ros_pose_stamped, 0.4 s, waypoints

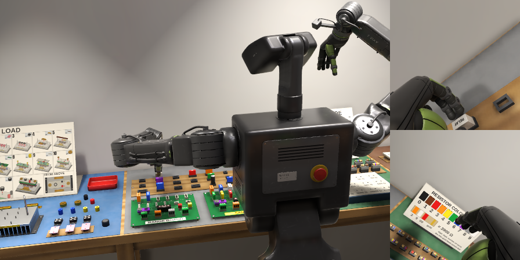R 424 -283 469, 0 0 -100, 100 0 0, 96, tips 15 -12 123, 21 106 124, 4 106 125, -13 107 122, -28 104 102. L 644 344 41, 4 0 -100, -100 0 -4, 18, tips 15 -31 124, 24 -63 126, 6 -63 125, -10 -40 66, -22 -39 59. Base. Camera -997 371 753, 94 -11 -31, -13 -99 -5
right_pose: {position: {x: 0.4243, y: -0.2835, z: 0.4692}, orientation: {x: -0.706, y: -0.708, z: 0.000, w: 0.002}}
right_gripper: {position: 0.0960}
right_thumb: {thumb_x: 0.0150, thumb_y: -0.0120, thumb_z: 0.1231}
right_index: {index_x: 0.0211, index_y: 0.1056, index_z: 0.1242}
right_middle: {middle_x: 0.0040, middle_y: 0.1063, middle_z: 0.1253}
right_ring: {ring_x: -0.0125, ring_y: 0.1067, ring_z: 0.1216}
right_little: {little_x: -0.0281, little_y: 0.1044, little_z: 0.1022}
left_pose: {position: {x: 0.6440, y: 0.3444, z: 0.0413}, orientation: {x: -0.706, y: 0.708, z: -0.013, w: 0.015}}
left_gripper: {position: 0.0176}
left_thumb: {thumb_x: 0.0150, thumb_y: -0.0306, thumb_z: 0.1239}
left_index: {index_x: 0.0237, index_y: -0.0634, index_z: 0.1256}
left_middle: {middle_x: 0.0058, middle_y: -0.0631, middle_z: 0.1254}
left_ring: {ring_x: -0.0096, ring_y: -0.0398, ring_z: 0.0661}
left_little: {little_x: -0.0216, little_y: -0.0392, little_z: 0.0594}
base: {forward: 0.0000, left: 0.0000, turn_left: 0.000}

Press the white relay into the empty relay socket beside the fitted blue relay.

right_pose: {position: {x: 0.4241, y: -0.2833, z: 0.4692}, orientation: {x: -0.706, y: -0.708, z: 0.000, w: 0.002}}
right_thumb: {thumb_x: 0.0149, thumb_y: -0.0120, thumb_z: 0.1231}
left_pose: {position: {x: 0.6441, y: 0.3441, z: 0.0364}, orientation: {x: -0.706, y: 0.708, z: -0.013, w: 0.015}}
left_gripper: {position: 0.0175}
left_thumb: {thumb_x: 0.0152, thumb_y: -0.0312, thumb_z: 0.1239}
left_index: {index_x: 0.0242, index_y: -0.0631, index_z: 0.1253}
left_middle: {middle_x: 0.0058, middle_y: -0.0632, middle_z: 0.1253}
left_ring: {ring_x: -0.0096, ring_y: -0.0399, ring_z: 0.0656}
left_little: {little_x: -0.0214, little_y: -0.0392, little_z: 0.0595}
base: {forward: 0.0000, left: -0.0001, turn_left: 0.000}
